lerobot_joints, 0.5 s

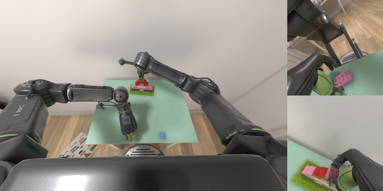R joints 66 10 -68 85 29 -91 71, 566 7 888, 0 4 -100, 99 -14 -1, 26, tips 15 24 124, 23 64 126, 6 65 125, -10 42 56, -22 42 51. L joints 73 34 -100 116 106 -76 -89, 237 85 805, -1 0 -100, 97 24 -1, 54, tips 15 -12 124, 24 -81 125, 6 -81 125, -10 -40 66, -22 -39 59. Torso joints 388. Base. Head -1 55. Camera 94 0 1346, 57 -1 -82, -2 -100 0
{"right_j1.pos": 65.7, "right_j2.pos": 10.3, "right_j3.pos": -68.0, "right_j4.pos": 85.1, "right_j5.pos": 29.2, "right_j6.pos": -90.8, "right_j7.pos": 71.4, "right_grip.pos": 27, "right_thumb_x.pos": 15.0, "right_thumb_y.pos": 24.0, "right_thumb_z.pos": 124.4, "right_index_x.pos": 23.2, "right_index_y.pos": 64.4, "right_index_z.pos": 126.0, "right_middle_x.pos": 6.3, "right_middle_y.pos": 65.1, "right_middle_z.pos": 124.9, "right_ring_x.pos": -10.1, "right_ring_y.pos": 42.2, "right_ring_z.pos": 56.1, "right_little_x.pos": -21.8, "right_little_y.pos": 41.7, "right_little_z.pos": 51.3, "left_j1.pos": 73.0, "left_j2.pos": 33.8, "left_j3.pos": -100.1, "left_j4.pos": 116.2, "left_j5.pos": 106.4, "left_j6.pos": -75.6, "left_j7.pos": -89.1, "left_grip.pos": 56, "left_thumb_x.pos": 14.7, "left_thumb_y.pos": -12.3, "left_thumb_z.pos": 124.4, "left_index_x.pos": 23.7, "left_index_y.pos": -80.8, "left_index_z.pos": 125.1, "left_middle_x.pos": 6.0, "left_middle_y.pos": -81.1, "left_middle_z.pos": 125.1, "left_ring_x.pos": -9.8, "left_ring_y.pos": -40.1, "left_ring_z.pos": 66.0, "left_little_x.pos": -21.8, "left_little_y.pos": -39.1, "left_little_z.pos": 59.2, "t1.pos": 388.4, "forward.pos": 0.0, "left.pos": 0.0, "turn_left.pos": 0.0, "pan.pos": -0.9, "tilt.pos": 55.0}

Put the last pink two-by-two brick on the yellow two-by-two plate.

{"right_j1.pos": 64.8, "right_j2.pos": 10.5, "right_j3.pos": -68.4, "right_j4.pos": 84.0, "right_j5.pos": 28.7, "right_j6.pos": -89.3, "right_j7.pos": 71.0, "right_grip.pos": 12, "right_thumb_x.pos": 17.2, "right_thumb_y.pos": 49.7, "right_thumb_z.pos": 116.1, "right_index_x.pos": 21.4, "right_index_y.pos": 50.1, "right_index_z.pos": 121.6, "right_middle_x.pos": 5.4, "right_middle_y.pos": 53.9, "right_middle_z.pos": 121.0, "right_ring_x.pos": -10.1, "right_ring_y.pos": 42.8, "right_ring_z.pos": 55.9, "right_little_x.pos": -21.1, "right_little_y.pos": 40.8, "right_little_z.pos": 52.0, "left_j1.pos": 73.0, "left_j2.pos": 33.7, "left_j3.pos": -100.1, "left_j4.pos": 115.9, "left_j5.pos": 106.5, "left_j6.pos": -75.7, "left_j7.pos": -89.4, "left_grip.pos": 56, "left_thumb_x.pos": 14.5, "left_thumb_y.pos": -12.4, "left_thumb_z.pos": 124.4, "left_index_x.pos": 23.7, "left_index_y.pos": -81.6, "left_index_z.pos": 124.9, "left_middle_x.pos": 6.0, "left_middle_y.pos": -81.2, "left_middle_z.pos": 125.0, "left_ring_x.pos": -9.9, "left_ring_y.pos": -40.1, "left_ring_z.pos": 66.0, "left_little_x.pos": -21.1, "left_little_y.pos": -38.9, "left_little_z.pos": 58.4, "t1.pos": 388.2, "forward.pos": -0.1, "left.pos": 0.0, "turn_left.pos": 0.0, "pan.pos": -1.1, "tilt.pos": 54.9}
